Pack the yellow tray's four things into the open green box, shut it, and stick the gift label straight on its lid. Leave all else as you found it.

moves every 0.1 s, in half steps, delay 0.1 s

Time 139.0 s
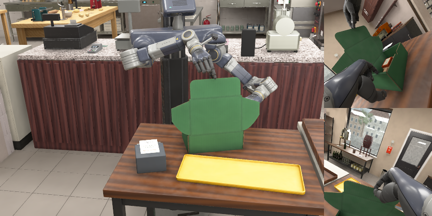C522 R552607601536584460495459409000t514541623i518552625m506543568r490541561l478541554e461600658 L587668624462586467565551557035t515487625i515417626m506456574r490460566l479461560e631664726

R496556528e484516499
R497570522e484524497 L498506498i501507500
R495574515e488530496
R496568512e488532496
R499566506502500500500t500503499i500498499e497534495
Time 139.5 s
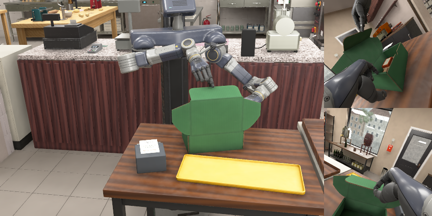C522 R551620607535585461495460409000t515540623i518550625m506543568r490541561l478541554e458603658 L587668624462586467565551557035t515487625i515418626m506456574r490460566l479461560e631664725

R498560498t501506498i501494498m500500501r500500501l501499501e499532496
R500552490t501507498e496526497 Li501507499
R500536488t501508498i500494498
R499518494t502510497i500493497l500500501
Rt502511497i500491496
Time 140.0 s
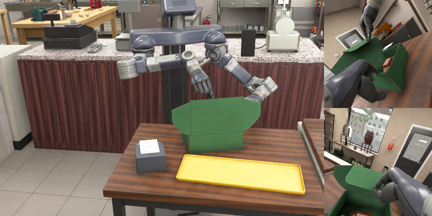C522 R551632606535585461495460408000t513541624i518550625m506543569r490541561l479540556e456611657 L587668624462586467565551557035t515487625i515419625m506456574r490460566l479461560e631664725

Rt503512497i501489496 Li501507500
Rt503513496i501488495r500500499l500500499
Rt503514495i502486494m500500499
Rt504516495i502485494
R497500504t504515494i502486494 L500504502t500504500i500503501
